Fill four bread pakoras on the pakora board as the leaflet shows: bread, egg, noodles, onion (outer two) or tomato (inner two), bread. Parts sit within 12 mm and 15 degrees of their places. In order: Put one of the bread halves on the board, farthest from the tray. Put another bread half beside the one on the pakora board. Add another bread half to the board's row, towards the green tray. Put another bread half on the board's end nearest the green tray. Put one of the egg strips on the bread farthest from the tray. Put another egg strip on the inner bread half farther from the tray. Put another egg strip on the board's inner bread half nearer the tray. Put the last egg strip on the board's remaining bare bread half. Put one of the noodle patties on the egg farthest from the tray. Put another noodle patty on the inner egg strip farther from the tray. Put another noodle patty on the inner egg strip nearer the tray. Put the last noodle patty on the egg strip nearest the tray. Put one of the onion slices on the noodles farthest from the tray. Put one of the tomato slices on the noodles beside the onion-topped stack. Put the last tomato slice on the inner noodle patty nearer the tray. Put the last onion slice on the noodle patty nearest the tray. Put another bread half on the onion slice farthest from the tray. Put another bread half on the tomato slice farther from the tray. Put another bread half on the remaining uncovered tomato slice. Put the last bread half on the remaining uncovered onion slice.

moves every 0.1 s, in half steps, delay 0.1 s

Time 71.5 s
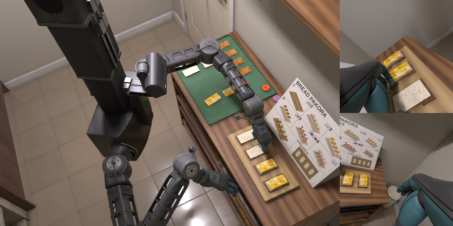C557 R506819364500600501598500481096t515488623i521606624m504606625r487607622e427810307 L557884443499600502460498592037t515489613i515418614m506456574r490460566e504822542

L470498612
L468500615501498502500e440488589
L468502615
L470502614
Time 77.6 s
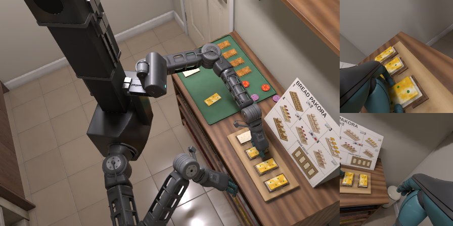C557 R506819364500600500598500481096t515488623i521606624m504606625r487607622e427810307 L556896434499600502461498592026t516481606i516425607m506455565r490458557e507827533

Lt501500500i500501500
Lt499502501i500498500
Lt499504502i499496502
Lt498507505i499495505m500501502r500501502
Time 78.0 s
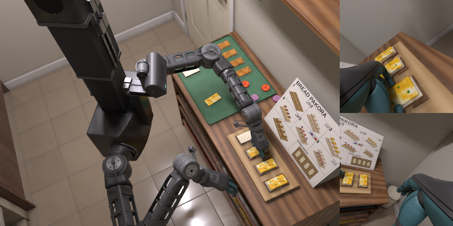C557 R506819364500600500598500481096t515488623i521606624m504606625r487607622e427810307 L556896434499600502461498592029t516483608i516423608m506455565r490458557e507827533

Lt499506505i499495506m500501505r500501505
Lt500503503i500497503m500500506r500501505
Lt500501501i500499501m500500506r500501505
Lm500500504r500501504
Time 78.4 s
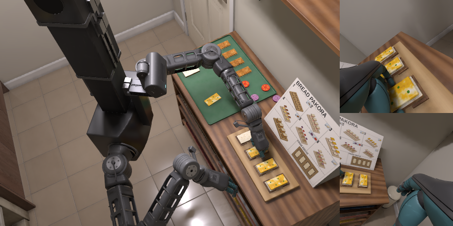C557 R506819364500600500598500481096t515488623i521606624m504606625r487607622e427810307 L556896434499600502461498592037t515489612i515418613m506456571r490459563e507827533

L500496500m500500503
L500488500
L500476500r500500501
L492466514
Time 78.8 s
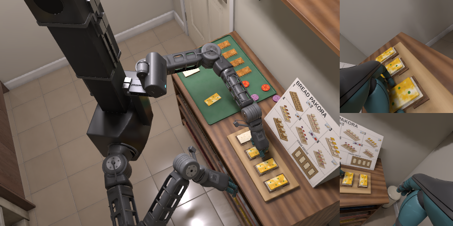C557 R506819364500600500598500481096t515488623i521606624m504606625r487607622e427810307 L556894434499600502461498592037t515489612i515418613m506456574r490460566e507826534

L477460536500498500500
L463462565500496500500t500501501i500500501
L450472587500494500500
L443482598501494502500
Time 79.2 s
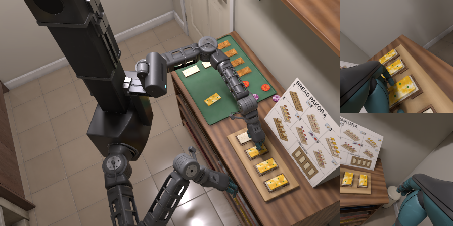C557 R506819364500600501598500481096t515488623i521606624m504606625r487607622e427810307 L551887443500600502459498591037t515489613i515417614m506456574r490460566e504823542

L439490600501494502500e434482598
L439492600501494502500
L440496602500492500500
L440502602501492502500
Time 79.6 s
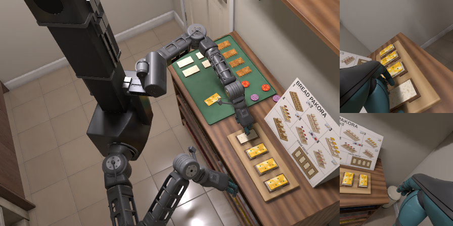C557 R506819364500600501598500481096t515488623i521606624m504606625r487607622e427809307 L539884464500600502455498589038t515490613i515418614m506456574r490460566e491819561

L440504602501494502500
L442504601501494502500
L442506601500494500500
L440510602501492502500
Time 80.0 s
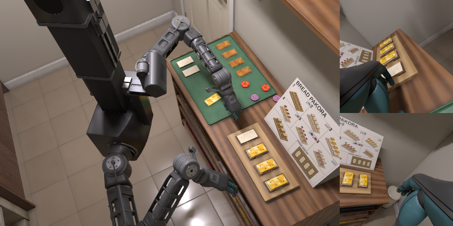C557 R506819364500600501598500481096t515488623i521606624m504606625r487607622e427809307 L526885487500600502450498587038t515490613i515418614m506456574r490460566e465817581

L439514600501492502500
L443518598501494502500e377484531
L445522598500494500500e381484524
L450528589500494500500e395486512
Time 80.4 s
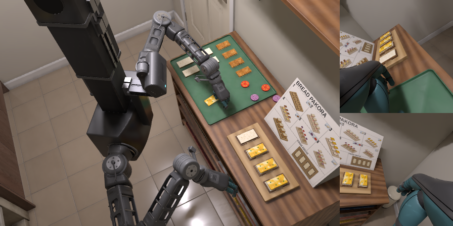C557 R506819364500600501598500481096t515488623i521606624m504606625r487607622e427810307 L515888505499600502446498584038t515490613i515418614m506456574r490460566e447815587

L457536574e420488504
L470540550501498502500
L486534525
L497524508
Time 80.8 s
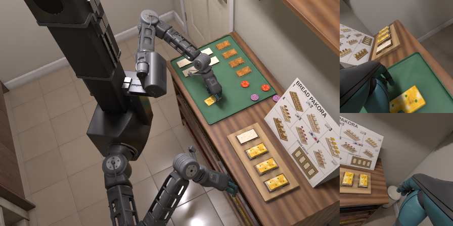C557 R506819364500600501598500481096t515488623i521606624m504606625r487607622e427810307 L507895518499600502444498583038t515490613i515418614m506456574r490460566e430812588

L501512502
hold
hold
hold
hold
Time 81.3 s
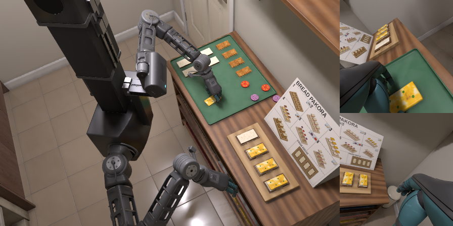C557 R506819364500600500598500481096t515488623i521606624m504606625r487607622e427810307 L507897519499600502444497583038t515490613i515418614m506456574r490460566e430812588

hold
L500512500498500501500
L498524501t501495495i501504493
L498528501t501494494
L500522500i501504495
L500518500t501497497i501504499
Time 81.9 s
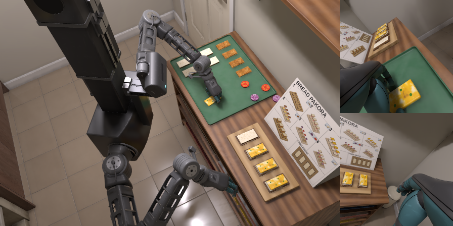C557 R506819364500600500598500481096t515488623i521606624m504606625r487607622e427810307 L507901519499600502444498583031t516484608i516422608m506456574r490460566e432812588

L500512500t501496499i500504500
Lt500498499i500503499r500500499
Lt500496499i500504499m500500497r500500497
hold
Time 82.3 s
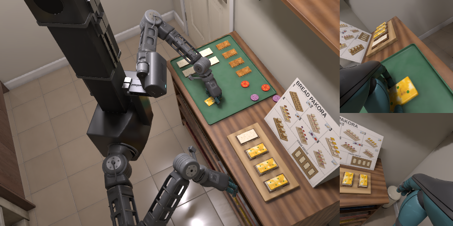C557 R506819364500600500598500481096t515488623i521606624m504606625r487607622e427810307 L507903519499600502444498583027t516482606i516425607m506456574r490460566e433813588

L500502500m500500497r500500497
Li500504499m500500497r500500497
L500494500m500500497r500500497
L499480498i501504499m500500497r500500497
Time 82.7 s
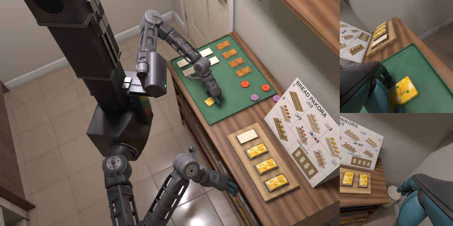C557 R506819364500600501598500481096t515488623i521606624m504606625r487607622e427810307 L507903519499600502444498583026t516481606i516425607m506456570r490460561e433813588

L507460489
L517444472500502500500t500497499m500500497r500499498
L534442449500506500500
L548450424500508500500
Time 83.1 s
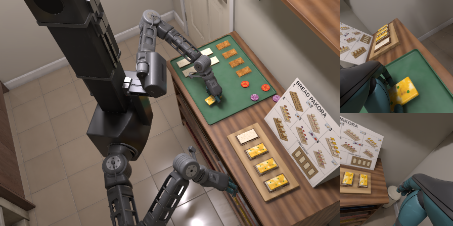C557 R506819364500600501598500481096t515488623i521606624m504606625r487607622e427810307 L509895515499600502445498583026t516481606i517425607m507456566r490459558e435813588

L560462409500508500500m500500499r499499499
L561474402500510500500
L561482402500510500500
L563488399499510498500
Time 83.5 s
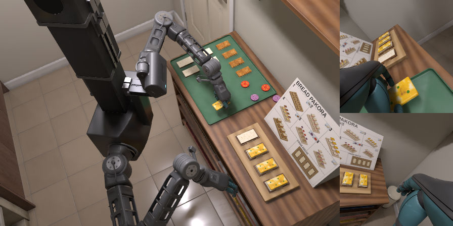C557 R506819364500600500598500481096t515488623i521606624m504606625r487607622e427810307 L519888500499600502450498586026t516481606i517425607m507456565r490458557e452816586

L564494399499508498500e618510445
L563500399500508500500
L562502404500510500500
L561508406499510498500
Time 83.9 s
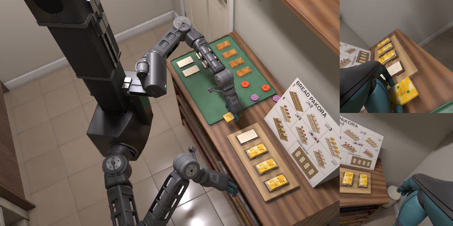C557 R506819364500600500598500481096t515488623i521606624m504606625r487607622e427810307 L533887477498600502456497590026t516481606i517425607m507456565r489458557e481819571

L555514413499508498500
L548520424499506498500
L538524441499506498500
L527528458
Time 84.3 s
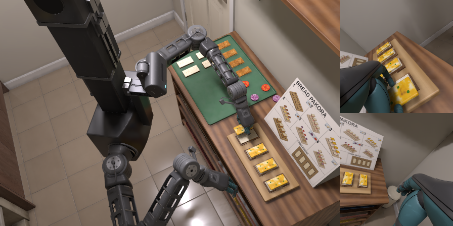C557 R506819364500600500598500481096t515488623i521606624m504606625r487607622e427810307 L544890460499600502461498592026t516481606i517425607m507456565r489458557e495822557

L516528475e521506471
L507526489
L504516499
hold
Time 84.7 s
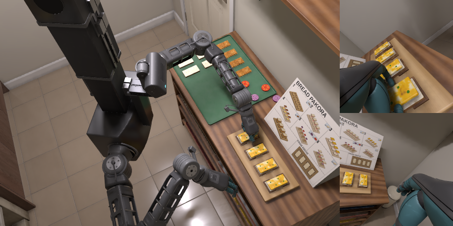C557 R506819364500600500598500481096t515488623i521606624m504606625r487607622e427810307 L547895455499600502462498593026t516481606i517425607m507456565r489458557e497823553

hold
hold
Li500503499
Lt500499500i500501500
Lt500501500i500499500
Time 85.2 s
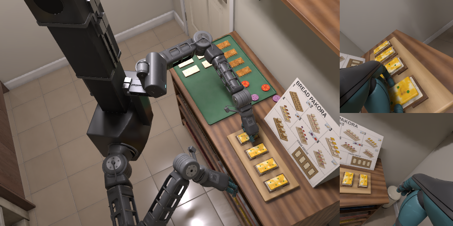C557 R506819364500600500598500481096t515488623i521606624m504606625r487607622e427810307 L547896455500600502462498593026t516481606i517425607m507456565r489458557e497824553

Lt499503501i500497500
Lt499505503i499495504
Lt499507506i499494506m500501504r500501504
Lm500500506r500501505
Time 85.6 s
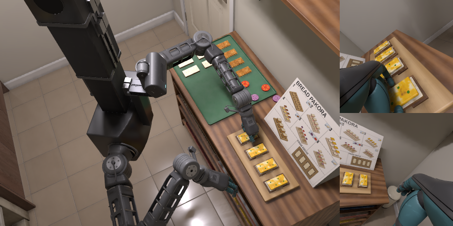C557 R506819364500600500598500481096t515488623i521606624m504606625r487607622e427810307 L547896455500600502462498593030t516484608i516422609m507456565r489458557e497824553

Lm500500506r501501506
Lm500500505r501501505
L500496500m500500504
L500492500r500500502
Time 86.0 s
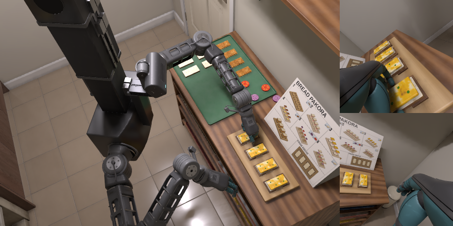C557 R506819364500600500598500481096t515488623i521606624m504606625r487607622e427810307 L547896455500600502462498593037t515489613i516417613m507456572r490460564e497824553

L500482500
L500474504
L501464525
L503460554t500499500i500501500
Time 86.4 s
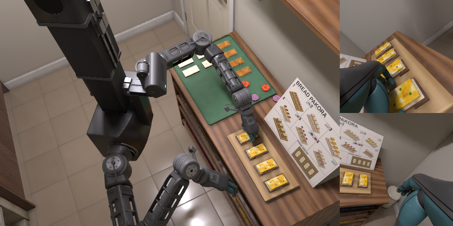C557 R506819364500600500598500481096t515488623i521606624m504606625r487607622e427810307 L547892455500600502462498592037t515489613i516417613m507456574r490460566e497823554

L505466586t500499499i500501499
L505476605501498502500
L505486616
L505490616e439488555
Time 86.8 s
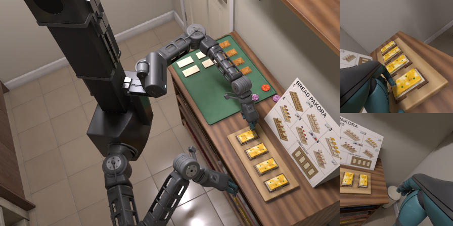C557 R506819364500600501598500481096t515488623i521606624m504606625r487607622e427810307 L548886471500600502462498592036t515488612i516418613m507456574r490460566e489820564

L507494615500498500500e438486551
L508496617
L508500617
L508500617
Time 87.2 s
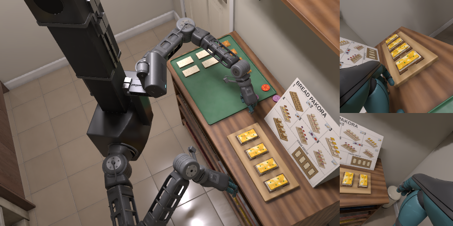C557 R506819364500600501598500481096t515488623i521606624m504606625r487607622e427810307 L549884494500600502460498592036t515488612i516418612m507456574r490460566e476818574

L507504615500498500500
L507504615
L505508616501498502500
L508508617
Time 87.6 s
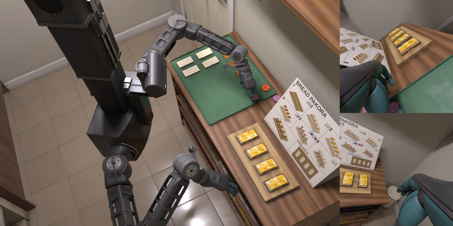C557 R506819364500600501598500481096t515488623i521606624m504606625r487607622e427810307 L551885521500600501460499591036t515488612i516418612m507456574r490460566e464818581

L508512617500498500500
L507516615
L506522613502498499500
L507526609
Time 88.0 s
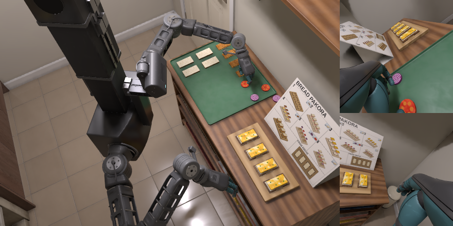C557 R506819364500600501598500481096t515488623i521606624m504606625r487607622e427810307 L552887544499600501459499591036t515488612i516418612m507456574r490460566e460817583

L507532592
L505538571501498502500
L503538542
L501530519
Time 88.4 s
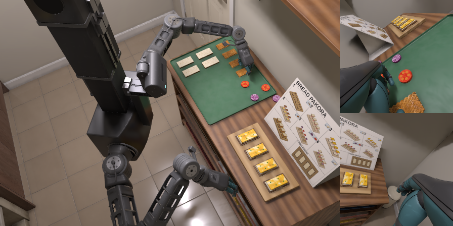C557 R506819364500600501598500481096t515488623i521606624m504606625r487607622e427810307 L553893560499600501458498591036t515488612i516418612m507456574r490460566e461819582

L500516504
L500506500
hold
hold
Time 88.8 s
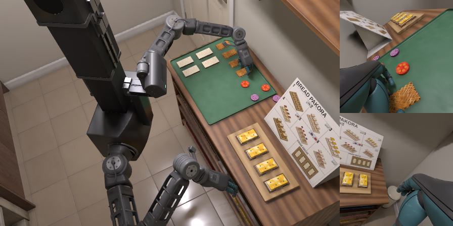C557 R506819364500600500598500481096t515488623i521606624m504606625r487607622e427810307 L553897563499600502458498591036t515488612i516418612m507456574r490460566e463820582

hold
L500514500
L503526501t501495495i501505495e511502496
L502530499e509500495
L502520499499502498500i500504497
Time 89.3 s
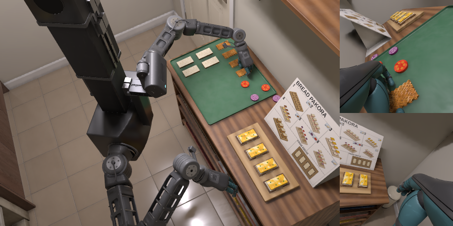C557 R506819364500600500598500481096t515488623i521606624m504606625r487607622e427810307 L553900563499600502458498591031t516485609i516422609m507456574r490460566e464820581

L498516501t500496498i500503499
L498510501t500498499i500502499
L500506500t500496499i500504499m500500498r500500498
Lm500500497r500500497
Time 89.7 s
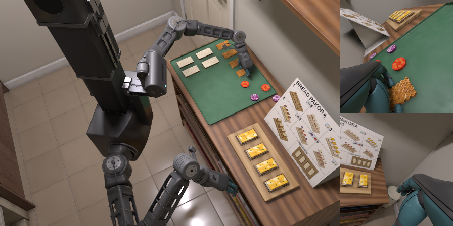C557 R506819364500600500598500481096t515488623i521606624m504606625r487607622e427810307 L553903563499600501458498591026t516482606i516425607m507456574r490460566e465820581

Lt500496500i500504500m500500497r500500497
Lm500500497r500500497
Lm500500497r500500497
L500494500m500500497r500500497
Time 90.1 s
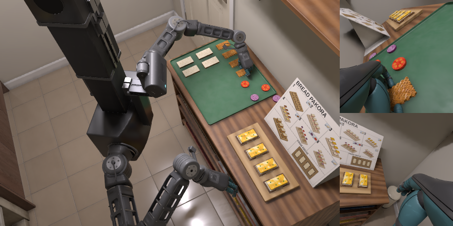C557 R506819364500600501598500481096t515488623i521606624m504606625r487607622e427810307 L553903563499600501458498591024t516481606i516426607m507456570r490460561e465821581

L500482500m500500497r500500497
L501464487
L505452462t501496499i501504499m500500497r500499498
L509450433
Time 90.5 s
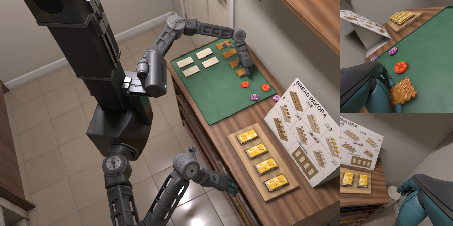C557 R506819364500600501598500481096t515488623i521606624m504606625r487607622e427810307 L554898561499600502458498591024t516481607i516426608m507456567r490459559e464820581

L512458406
L512466391
L513474386
L513480386
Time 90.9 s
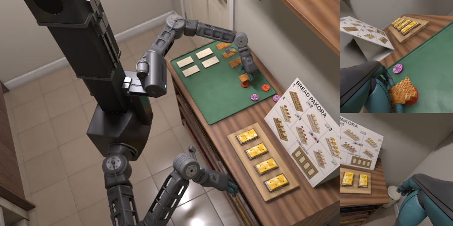C557 R506819364500600500598500481096t515488623i521606624m504606625r487607622e427810307 L556890542499600502458498591024t516480606i517426608m507456565r490459558e464818581

L515484386500502500500e538498481
L514486384
L514488384
L512490384
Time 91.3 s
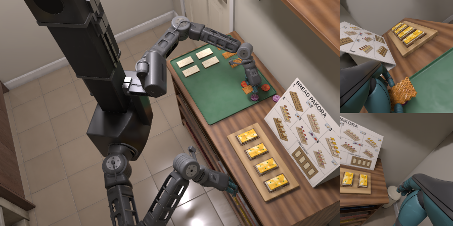C557 R506819364500600500598500481096t515488623i521606624m504606625r487607622e427810307 L559887516499600502459498591024t516480606i517426608m507456565r490459558e474819576

L512490384
L514492384e558500457
L514494384500502500500e559496452
L515494386e557494448
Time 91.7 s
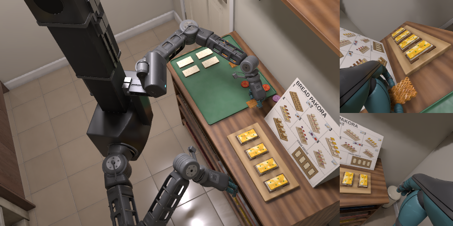C557 R506819364500600500598500481096t515488623i521606624m504606625r487607622e427810307 L562885492499600502459498591024t516480606i517426608m507456565r490459558e485819568

L513496386
L514498384
L514498384499502498500
L514498384e552500427
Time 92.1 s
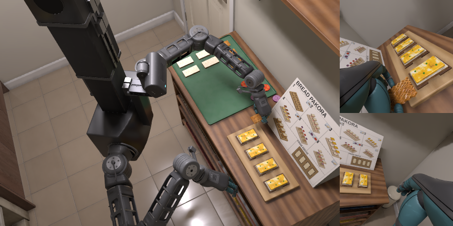C557 R506819364500600500598500481096t515488623i521606624m504606625r487607622e427810307 L565885469499600502460498592024t516480606i517426608m507456565r490459558e497819555

L515500386e551498419
L514500384e547496414
L514500384
L512504384
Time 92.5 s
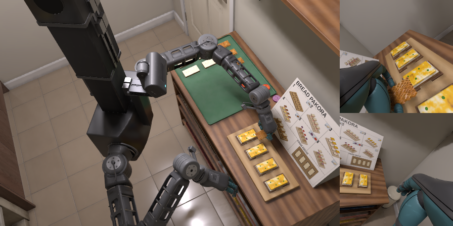C557 R506819364500600500598500481096t515488623i521606624m504606625r487607622e427810307 L567885445499600502461498592024t516480606i517426608m507456565r490459558e506819537

L512504384
L514506384500502500500e523506395
L514506384e519506386
L515508387e511510382
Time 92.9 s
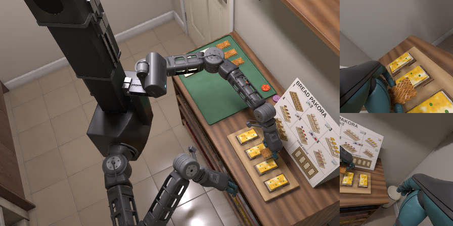C557 R506819364500600500598500481096t515488623i521606624m504606625r487607622e427810307 L570886425499600502461497592024t516480606i517426608m507456565r490459558e511821521

L514512390499500498500e500516382
L511512400
L509516411
L510518430
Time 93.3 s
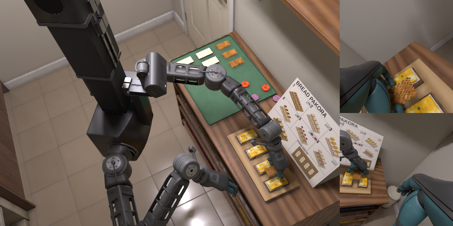C557 R506819364500600500598500481096t515488623i521606624m504606625r487607622e427810307 L572888403499600502462498592024t516480606i517426608m507456565r490459558e511823497

L508522448
L506522466
L503522484
L502514495
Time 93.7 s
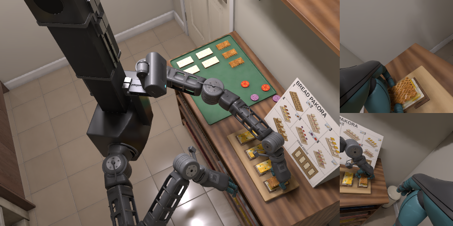C557 R506819364500600500598500481096t515488623i521606624m504606625r487607622e427810307 L573893393499600502462498592024t516480606i517426608m507456565r490459558e507827481

L503506501
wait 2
Lt500498499i500502499
Lt499500500i500501500
Lt498502501i500498500
